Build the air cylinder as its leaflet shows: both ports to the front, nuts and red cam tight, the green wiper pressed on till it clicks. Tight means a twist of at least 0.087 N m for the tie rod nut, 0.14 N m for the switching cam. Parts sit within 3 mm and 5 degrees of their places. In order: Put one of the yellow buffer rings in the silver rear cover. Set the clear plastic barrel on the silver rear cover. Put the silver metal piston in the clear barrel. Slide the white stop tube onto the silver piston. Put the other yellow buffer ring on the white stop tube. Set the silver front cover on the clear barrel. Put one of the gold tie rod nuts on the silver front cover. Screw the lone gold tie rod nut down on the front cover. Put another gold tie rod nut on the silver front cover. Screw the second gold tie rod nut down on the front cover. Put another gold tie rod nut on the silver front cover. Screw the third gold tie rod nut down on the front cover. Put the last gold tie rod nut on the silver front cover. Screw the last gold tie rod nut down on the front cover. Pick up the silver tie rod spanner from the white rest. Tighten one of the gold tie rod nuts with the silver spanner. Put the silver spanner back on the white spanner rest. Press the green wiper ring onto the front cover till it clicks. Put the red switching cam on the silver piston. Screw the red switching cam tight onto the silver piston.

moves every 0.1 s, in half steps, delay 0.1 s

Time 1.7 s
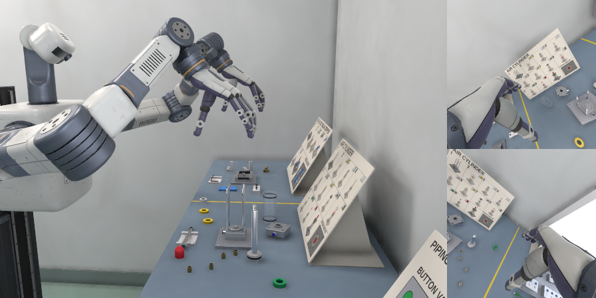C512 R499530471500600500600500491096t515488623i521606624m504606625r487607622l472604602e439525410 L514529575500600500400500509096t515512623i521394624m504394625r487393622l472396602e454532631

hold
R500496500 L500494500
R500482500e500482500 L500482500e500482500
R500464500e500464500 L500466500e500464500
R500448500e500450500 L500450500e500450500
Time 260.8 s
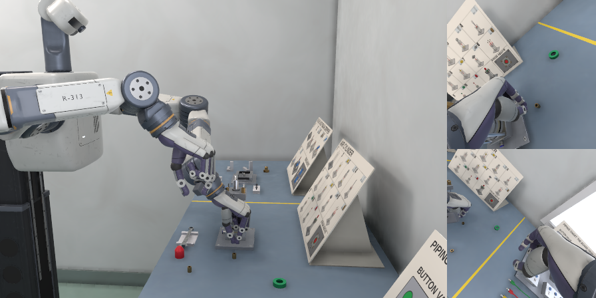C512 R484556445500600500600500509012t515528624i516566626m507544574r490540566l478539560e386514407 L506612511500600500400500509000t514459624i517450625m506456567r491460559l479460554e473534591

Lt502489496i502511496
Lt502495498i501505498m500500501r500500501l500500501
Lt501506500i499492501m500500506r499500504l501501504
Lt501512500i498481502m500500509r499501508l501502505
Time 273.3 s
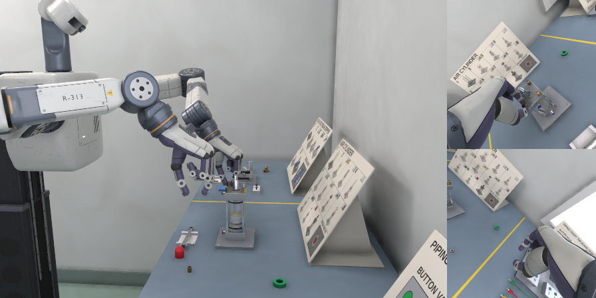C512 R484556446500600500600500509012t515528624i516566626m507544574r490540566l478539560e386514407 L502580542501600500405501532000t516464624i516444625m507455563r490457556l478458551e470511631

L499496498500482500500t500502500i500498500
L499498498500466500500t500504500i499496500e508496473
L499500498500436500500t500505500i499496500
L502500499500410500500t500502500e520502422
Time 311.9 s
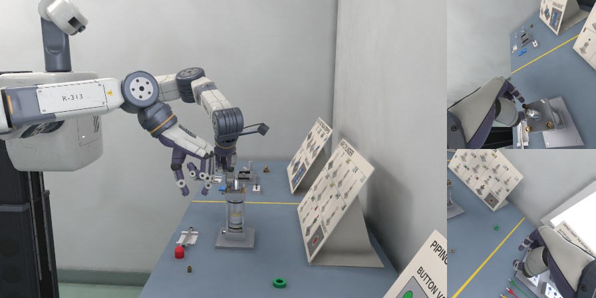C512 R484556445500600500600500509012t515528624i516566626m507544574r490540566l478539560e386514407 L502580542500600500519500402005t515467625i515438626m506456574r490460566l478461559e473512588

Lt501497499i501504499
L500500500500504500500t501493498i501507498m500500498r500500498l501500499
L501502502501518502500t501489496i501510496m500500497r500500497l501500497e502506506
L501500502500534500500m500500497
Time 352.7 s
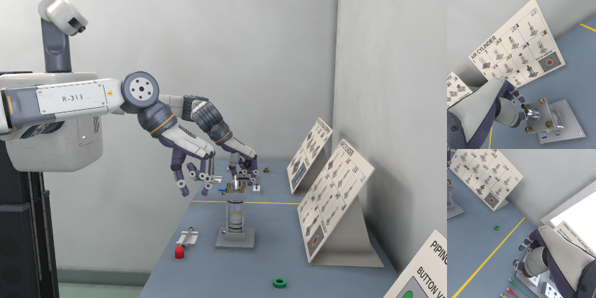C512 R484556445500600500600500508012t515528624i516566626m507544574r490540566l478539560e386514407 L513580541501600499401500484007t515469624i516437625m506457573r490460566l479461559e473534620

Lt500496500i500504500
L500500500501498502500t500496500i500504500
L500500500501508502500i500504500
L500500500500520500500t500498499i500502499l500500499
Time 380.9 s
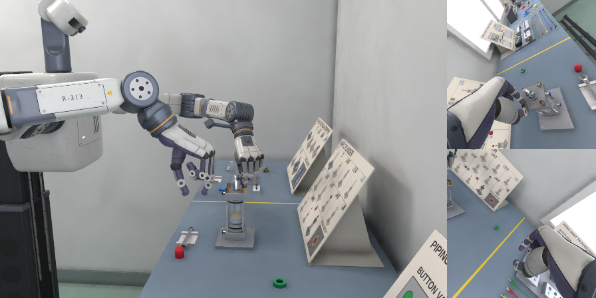C512 R484556446500600500600500509012t515528624i516566626m507544574r490540566l478539560e386514407 L513581541500600500486500599000t516463624i516443625m506455564r490459557l478458551e469533634

L499498498498566501500
L499498498498538501500
L498500501500516500500
hold
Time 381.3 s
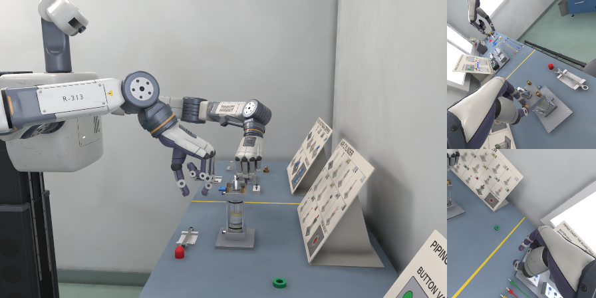C512 R484556445500600500600500509012t515528624i516566626m507544574r490540566l478539560e386514407 L513580541500600499532501595000t516464624i516444625m506455563r490458556l478458551e471536624

hold
L500500500500496500500t500493498i501507498r500499500
L500500500500492500500t500498500i500502500r500499500e500492507
L499500498500482500500t500502500i500498500r500501500
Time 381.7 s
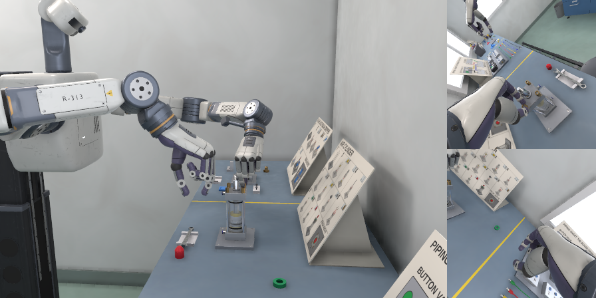C512 R484556445500600500600500509012t515528624i516566626m507544574r490540566l478539560e386514407 L513580541500600499532501595000t515464624i516444625m506455563r490458556l478458551e471536624

L497500499500468500500t500503500i499496500r500501500
L500502500500442500500t500505499i499495499m500500501r500501501l500500501
L501500502500418500500t500504500i499495500m500500502r500500504l500502504
L500498500500406500500m500501507r500501503l500501503
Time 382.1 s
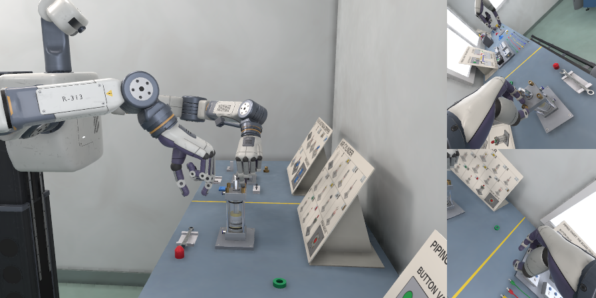C512 R484556445500600500600500509012t515528624i516566626m507544574r490540566l478539560e385514407 L513581541500600500505500600006t515469624i515439625m507455564r490459557l478458551e469534632

L497498499500406500500m500501504r500501506l501502505
L496500498498408501500l500500503e493486522
L499500498498406501500m500501504r500500504l500500503e496512505
L502500499498398501500r500500502l500500502
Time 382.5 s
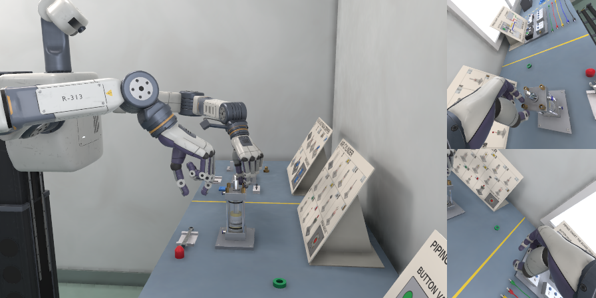C512 R484556445500600500600500509012t515528624i516566626m507544574r490540566l478539560e385514407 L513581541500600500447500585009t515471625i515437625m507456569r490460563l478460557e467531637

L504500499500394500500r500500502
L503500498500390500500m500500502r500500502
L502500499501388502500l501500501
L502500499501392502500m499499502e524504417
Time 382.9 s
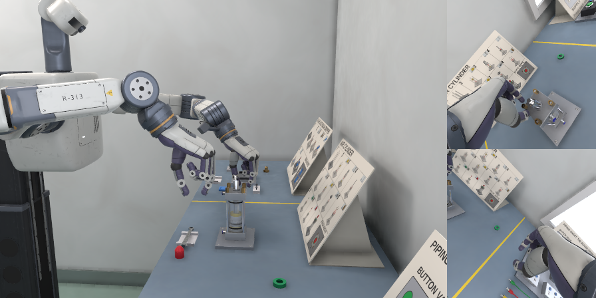C512 R484556446500600500600500509012t515528624i516566626m507544574r490540566l478539560e386514407 L513581541500600499405500532009t515471625i515437625m507457573r490460566l478460558e470534629

L501500502503414501500
L501500502503444501500t500494500i500505500m500499501
L499500503503470501500
Lt500494500i501505500
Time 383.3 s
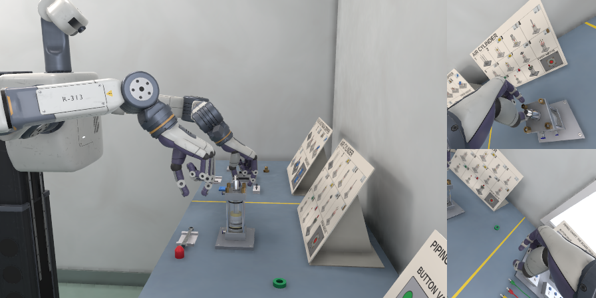C512 R484556445500600500600500509012t515528624i516566626m507544574r490540566l478539560e386514407 L513580541500600499402500482005t515468625i515439626m506456574r490460566l479460559e473534619

Lt501497499i501503499
L500500500500506500500t501493498i501507498m500500498r500500498l500500499
L500500500500518500500t501489496i502511496m500500497r500500497l500500497
L500500500500536500500m500500497r500500497
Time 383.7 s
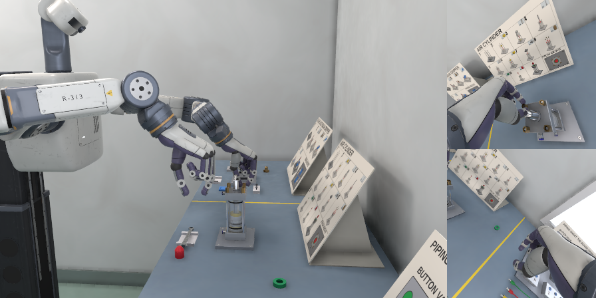C512 R484556445500600500600500509012t515528624i516566626m507544574r490540566l478539560e386514407 L513580541500600499402500479000t515464624i516442625m506456574r490460566l479460559e473534618

L500500500500568500500m500500497r500500497l501500498
L500500500500594500500t501490497m500500497r500500497l501499498e480490575
L501498502500610500500m500500497r500500497l501499498
L500498500499612498500m500500497r500500497l500500498
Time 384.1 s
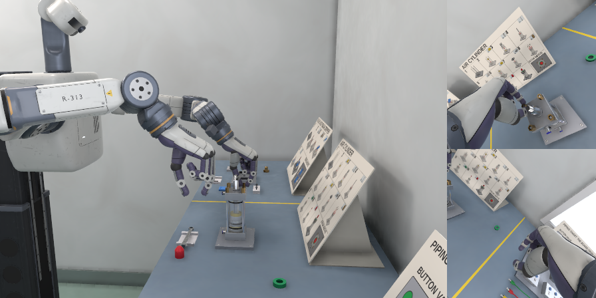C512 R484556445500600500600500509012t515528624i516566626m507544574r490540566l478539560e385514407 L513581541500600500402500518000t515464624i517443625m507456570r490460562l479460556e471534628

L500500500497606499500m500500497r500500497l500500498e485482546
L500500500497600499500
L500498500498594501500m500500497r500499498l500499498
L502498499498592501500
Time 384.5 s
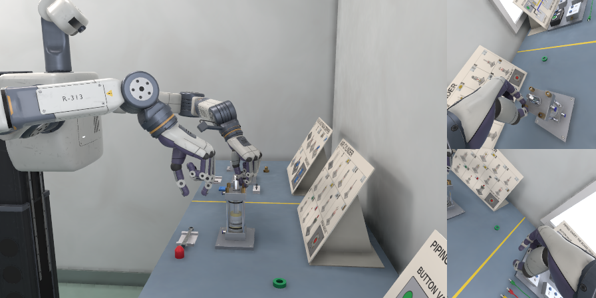C512 R484556445500600500600500508012t515528624i516566626m507544574r490540566l478539560e385514407 L513581541500600500443500582000t515463624i517443625m507456566r490460558l479460553e468531637

L502500499500592500500
L500500500499598498500m500499498r499499499l500499499
L499500498499598498500
L499498498498580501500
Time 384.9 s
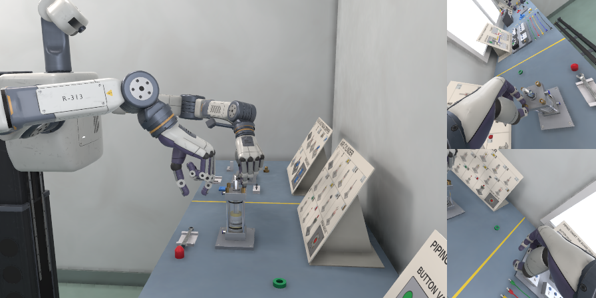C512 R484556445500600500600500509012t515528624i516566626m507544574r490540566l478539560e386514407 L513581541500600500500500600000t516463624i517443625m507455563r490459557l478458551e470535630

L499498498498554501500t500493498i500507498
L497498499t500498499i500502499
L497500499502504499500t500501500i500498500m500500501
L497500499502484499500t500503500i500496500e497490517
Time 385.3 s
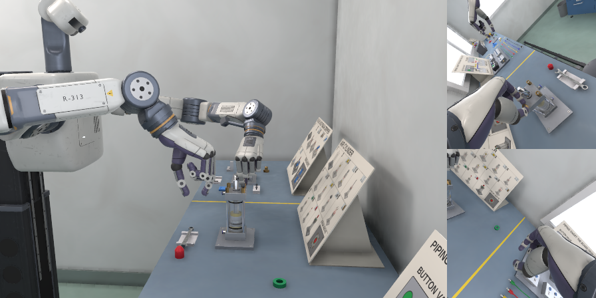C512 R484556445500600500600500509012t515528624i516566626m507544574r490540566l478539560e386514407 L513580541500600499531501595000t516464624i516443625m507455563r490459557l478458551e471537625

L500500500502464499500t500503500i500495500
L500500500500436500500i500497500
L498500501500412500500t500502500i500498500m500500502r500500502l500501502
L498500501500402500500t500502500i499499500m500499504r501502503l500501503
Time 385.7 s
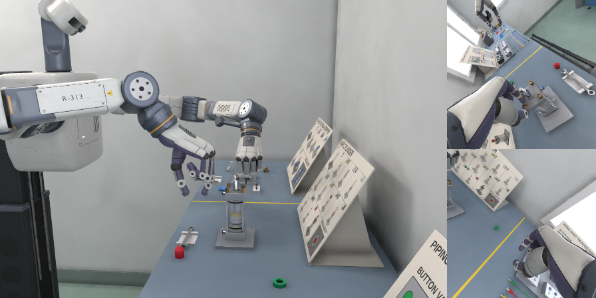C512 R484556445500600500600500509012t515528624i516566626m507544574r490540566l478539560e385514407 L513580540500600500510500599006t515468624i516438625m507455564r490459557l478458551e470535629

L498500501498404501500i499499500m500501506r500501506l501502505
L501500497498408501500m500500504r500500504l500501502
L501500497498406501500m500502505r500500502l501502503
L502498499500404500500i500499500r500500502l501502503
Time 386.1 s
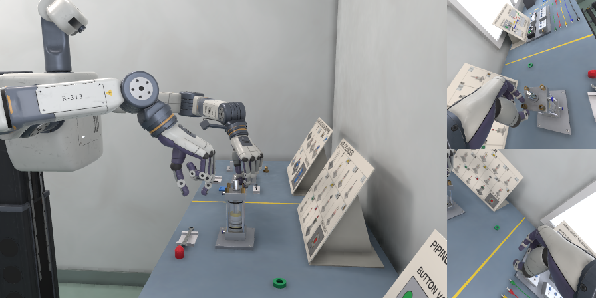C512 R484556445500600500600500509012t515528624i516566626m507544574r490540566l478539560e385514407 L513581541500600500444500583008t515470624i516437625m507455570r490460562l478460555e468530637

L500500500500398500500m499501504r500500502l501501503
L502500499500392500500r500500502
L502500499500388500500r500500502
L502500499500394500500l500500501
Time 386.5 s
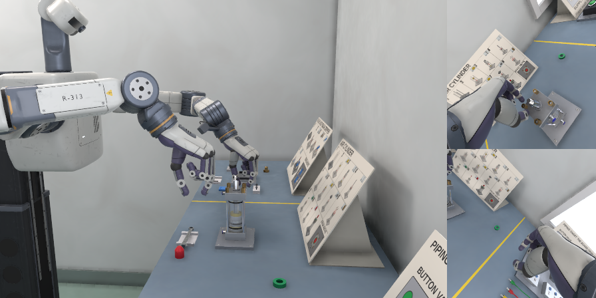C512 R484556446500600500600500509012t515528624i516566626m507544574r490540566l478539560e386514407 L513580541500600499405500530008t515470624i516436625m506457574r490460565l479461559e471531629

L500502500501418502500
L500502500503448501500t500495500i500503500
L499500503503472501500
L499500503501486502500i500503500
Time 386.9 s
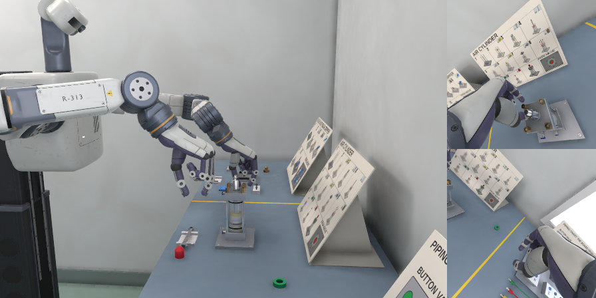C512 R484556445500600500600500509012t515528624i516566626m507544574r490540566l478539560e386514407 L513580541501600499402501482005t515467624i516437625m506457574r490460566l479461559e473533619

L500500500501498502500t500496500i500504500
L500502500501508502500t500497500
L500500500500520500500t500501500i500504500e498492518
L501500502500538500500t500497499i500502499
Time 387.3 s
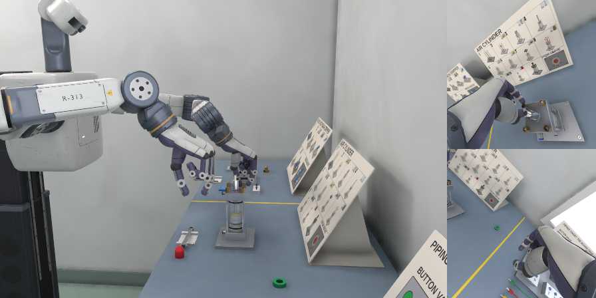C512 R484556445500600500600500509012t515528624i516566626m507544574r490540566l478539560e386514407 L513580541500600500402500480001t515464625i516441625m506457574r490460566l479461559e473533618

L501500502500570500500t501492497i501505498m500500498r500500498l500499498
L501500502500596500500t501488496i502509497m500500497r500500497l501500497e480490575
L499500503499610498500r500500497l501499497
L501498502499610498500i501509497m500500497r500500497l501499497
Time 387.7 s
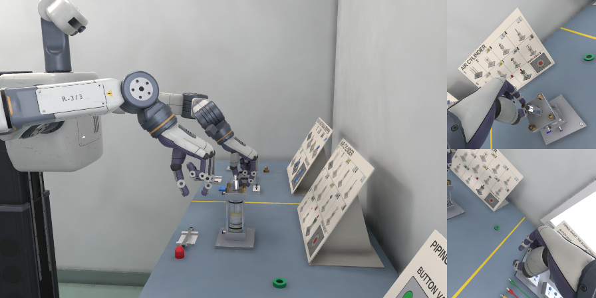C512 R484556445500600500600500509012t515528624i516566626m507544574r490540566l478539560e385514407 L513581541499600500402499520000t516463624i516442625m506457573r490460564l479461558e471531628

L502500499497604499500m500500497r500500497e484488544
L502500499497596499500m500500497r500500497l500500498
L502498499497592499500m500500497r500500497l500500498
L502498499497592499500
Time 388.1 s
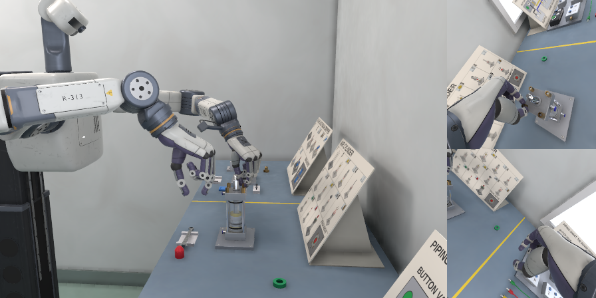C512 R484556445500600500600500509012t515528624i516566626m507544574r490540566l478539560e386514407 L513581541500600500443500582000t515463624i516442625m506456569r490460560l479460554e468529637

L502498499498592501500m500500497r500499498l500499498
L502500499500596500500
L501498497500596500500t500490497m500500497r500499498
L499498498497580499500e517512443
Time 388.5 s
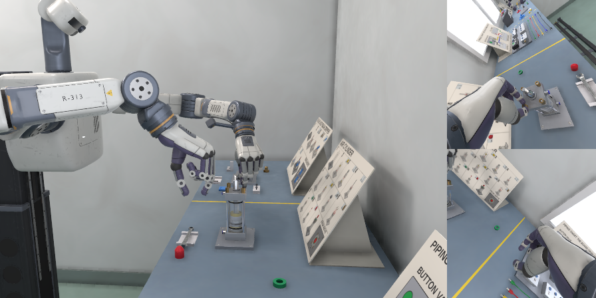C512 R484556445500600500600500508012t515528624i516566626m507544574r490540566l478539560e386514407 L513581541500600500500500600000t516463624i516442625m506456566r490459557l479459552e470534630

L499498498498556501500m500499498r499499499l500499499
L499498498498528501500
hold
L499500498500502500500r500498499
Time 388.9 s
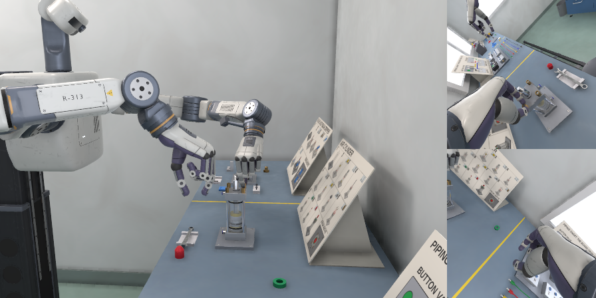C512 R484556445500600500600500509012t515528624i516566626m507544574r490540566l478539560e386514407 L513580541500600499532501595000t516463624i516443625m506455563r490458556l478458551e471535625

hold
hold
L499500498501498502500t500495499i501504499r500501500
L499500498501494502500t500499500i500499500
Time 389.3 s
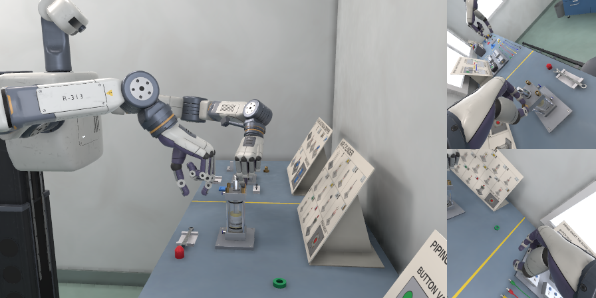C512 R484556446500600500600500509012t515528624i516566626m507544574r490540566l478539560e386514407 L513581541500600499532501595000t516464624i516443625m506455563r490457556l478458551e471535624

L499500498500482500500t500502500i500498500
L498500501500468500500t500503500i499496500
L498500501500440500500t500503499i499496500
L498500501500416500500i499498500e485472558
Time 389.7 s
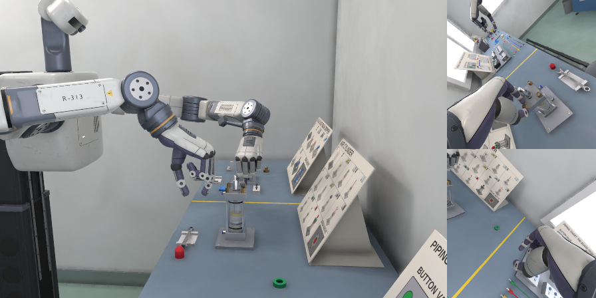C512 R484556445500600500600500509012t515528624i516566626m507544574r490540566l478539560e385514407 L513580541500600499522501597004t515467625i516441625m506455563r490458556l478458551e471535627

L500498500500406500500t500502500i500499500m500500502r500500503l500501501
L500498500500408500500t500502500i500499500m500500504r500501504l501502505
L499500498498410501500m500501504r500502507l500501504e492498520
L501500497498406501500t500501500i500499500m500501507l500501503e497520502
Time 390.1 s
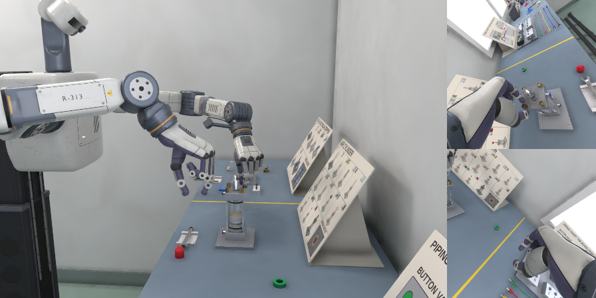C512 R484556446500600500600500509012t515528624i516566626m507544574r490540566l478539560e385514407 L513580541500600500461500592008t515469624i516437625m506455566r490459559l478460554e468529637

L502502499498400501500r500500504l500500502
L502500499500396500500m500499504r500500502
L500500500502392499500m500500502r500500502l500500502
L502500499503388501500m500500502r500500502
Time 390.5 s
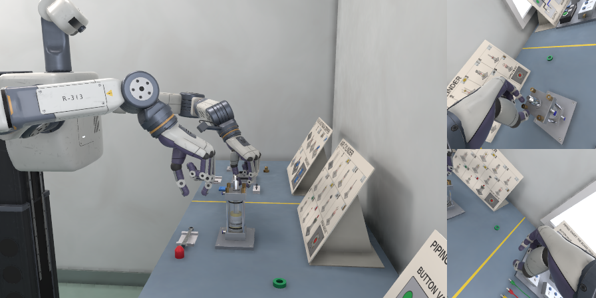C512 R484556446500600500600500509012t515528624i516566626m507544574r490540566l478539560e386514407 L513581541500600499413500550009t515470624i516436625m506456572r490460564l478460557e469532633

L502500499501392502500l500500502e524506417
L501500502501414502500
L499500503503440501500t500496500i500503500m500500501l501501502
L499502503503466501500l501501501
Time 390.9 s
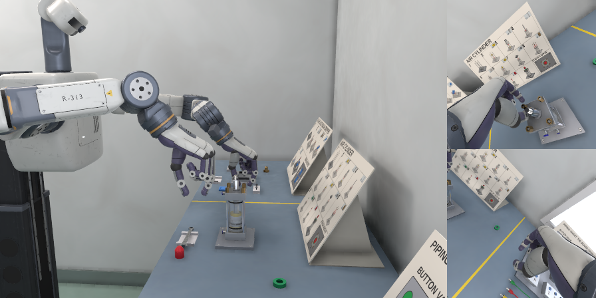C512 R484556445500600500600500508012t515528624i516566626m507544574r490540566l478539560e386514407 L513580540500600498400500493009t515470624i516437625m506456574r490460566l478460559e472533622

L498502501503484501500t500496500
Lt500496500i500503500
L500500500500506500500
L500500500500518500500t500497500i500503500
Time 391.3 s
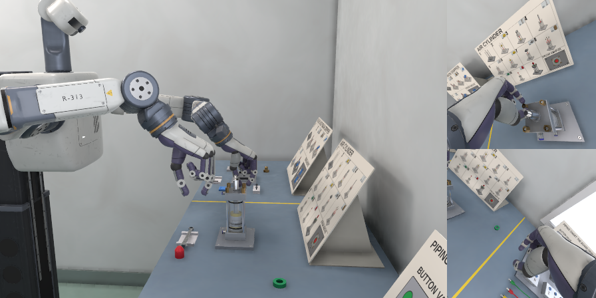C512 R484556445500600500600500509012t515528624i516566626m507544574r490540566l478539560e386514407 L513580541500600500402500478001t515465624i516440625m506457574r490460566l479461560e473534618

L501500502500534500500t500499500i500501500
L501500502500564500500t501494498i501505498m500500498r500500498l500500499e489488555
L501500502500590500500t501490497i502509497m500500497r500500497l501500497
L501500502500608500500t500489496m500500497r500500497
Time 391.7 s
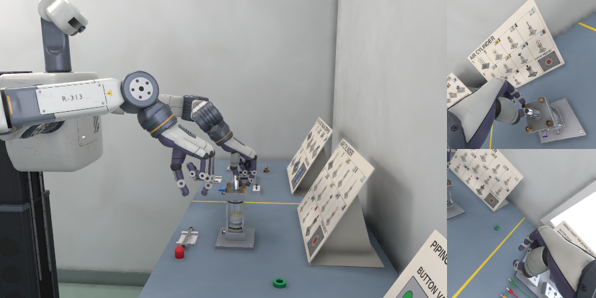C512 R484556445500600500600500509012t515528624i516566626m507544574r490540566l478539560e385514407 L513580541500600500400500500000t516464624i516441625m506456574r490460566l479461559e472533623

L501500502499612498500i501509497m500500497r500500497l501499497
L503500501497608499500i501509497m500500497r500500497e483484550
L503500501497600499500m500500497r500500497l500500498
L503498501497594499500t498491497m500500497r500500497l500500498
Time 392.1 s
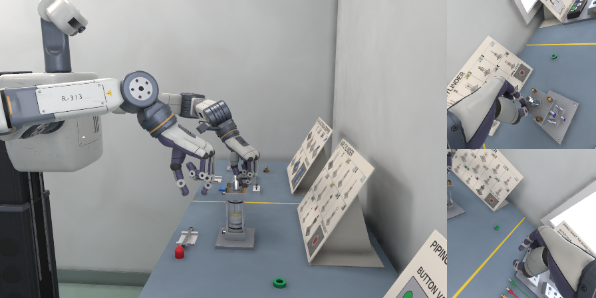C512 R484555445500600500600500509012t515528624i516566626m507544574r490540566l478539560e385514407 L513581541500600500429499571000t517463624i516442625m506456569r490460561l479460555e468530637

L503498501497592499500
L503498501499594498500t497491497m500500497r500499497l500499498
L502500499500600500500
L502500499500600500500m500500497l500499498
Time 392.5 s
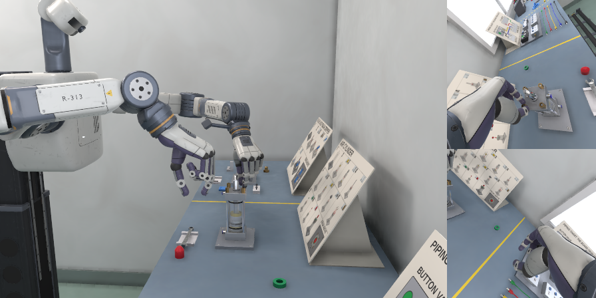C512 R484556445500600500600500508012t515528624i516566626m507544574r490540566l478539560e385514407 L513580541500600500475500597000t518462624i516442625m507456566r490460559l479460553e468532636

L504498499498582501500t495492497r499499499
L503498498498558501500e512502453
L503498498498530501500m500499499r500499499l500499499
hold
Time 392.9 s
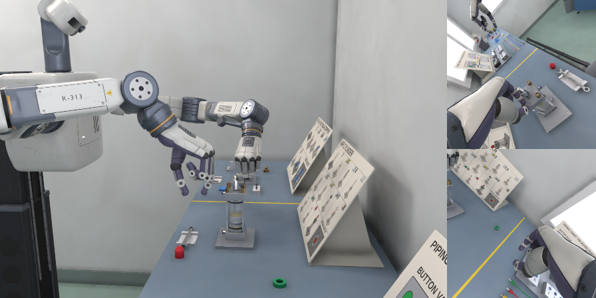C512 R484556445500600500600500509012t515528624i516566626m507544574r490540566l478539560e386514407 L513581541500600500530500595000t520461623i516444624m507456564r490458557l478459551e471535625

Lt492492497r500498499
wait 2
Lt496496499i501504499r500501500
Lt501500500i500500501
Lt500502500i500498500
L502500499t499504500i500496500
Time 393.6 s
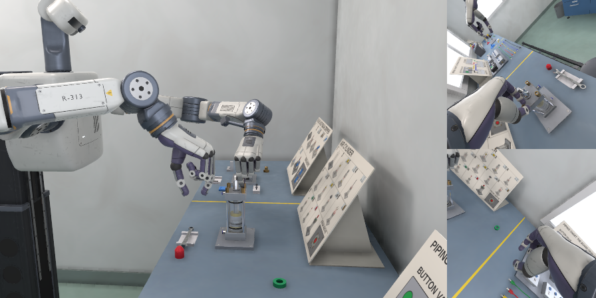C512 R484556445500600500600500509012t515528624i516566626m507544574r490540566l478539560e385514407 L513580541500600499533501595000t522463624i516443625m507455563r490458556l478458550e471535624

Lt498504500
Li499497500
Li499497500
hold
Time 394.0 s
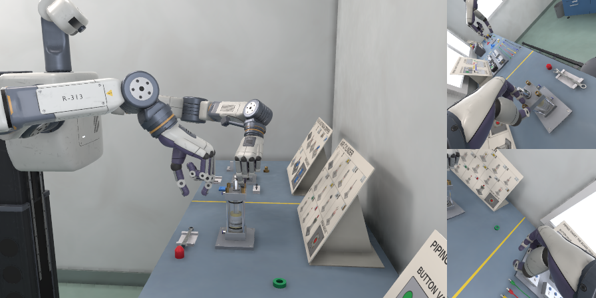C512 R484556445500600500600500508012t515528624i516566626m507544574r490540566l478539560e385514407 L513580541500600499533501594004t520467624i516439625m507455563r490458556l478458550e471535624

Lt498502500m500502503r500502503l500502504
Lt497503500i500498500m500502505r500502506l500501503
L500498500500498500500t496503501m500501508r500501505l501502505
L500496500500496500500i500499501
